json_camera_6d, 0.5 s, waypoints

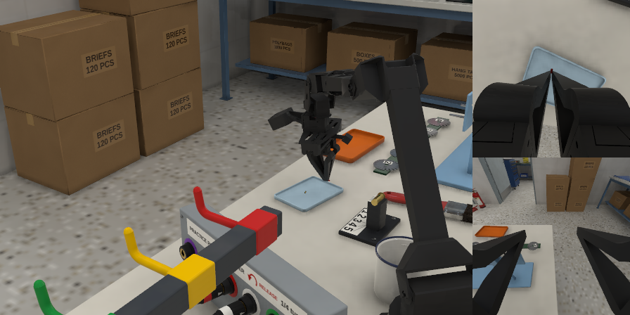R 761 -341 1443, -73 5 69, 61 -41 68, 66. L 186 38 1257, 10 92 39, -46 39 -80, 2. Camera 610, -3 -91 -42
{"right": {"position": [0.761, -0.341, 1.443], "rotation": [-0.317, -0.909, -0.271, 0.610, -0.414, 0.676], "gripper": 0.066}, "left": {"position": [0.186, 0.038, 1.257], "rotation": [0.885, 0.100, -0.455, -0.455, 0.389, -0.801], "gripper": 0.002}}

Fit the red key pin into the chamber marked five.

{"right": {"position": [0.761, -0.341, 1.443], "rotation": [-0.315, -0.910, -0.270, 0.611, -0.412, 0.676], "gripper": 0.066}, "left": {"position": [0.199, 0.041, 1.200], "rotation": [0.390, 0.101, -0.915, -0.858, 0.400, -0.322], "gripper": 0.000}}
